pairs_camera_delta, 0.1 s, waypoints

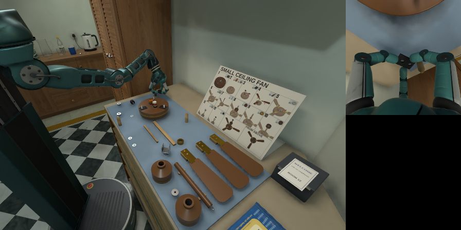R -83 -151 1096, 5 73 68, -76 -42 50, 30, tips 0 -21 135, 21 12 136, -21 12 137. Base. Camera 566, -2 -81 -58

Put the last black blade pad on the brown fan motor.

position x=+14 y=-25 z=-5 rotation rx=+16.9 ry=+21.2 rz=+13.3 grip=-14 thumb thumb_x=+0 thumb_y=+2 thumb_z=-1 index index_x=-7 index_y=-4 index_z=-4 middle middle_x=+7 middle_y=-4 middle_z=-4 | base forward=+0 left=+0 turn_left=+0.0
